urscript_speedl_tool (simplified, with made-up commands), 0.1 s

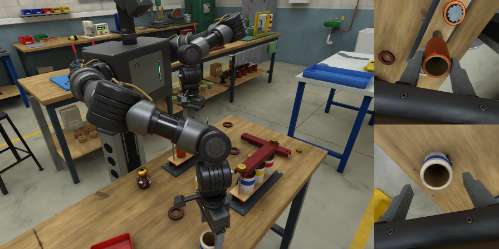R 49 587 421, 0 100 0, -35 0 94, 80. L 3 495 898, 0 100 0, -86 0 51, 42. Base. Camera 695, -2 49 87, 100 3 0

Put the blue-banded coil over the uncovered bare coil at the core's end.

right: speedl(in_tool([0.001, 0.000, 0.129, 0.00, 0.00, 0.00]), a=5)
right: rq_move(69)
left: speedl(in_tool([0.001, 0.001, 0.019, 0.00, 0.00, 0.00]), a=5)
left: rq_move(188)
set_base([0.000, 0.000, 0.00])
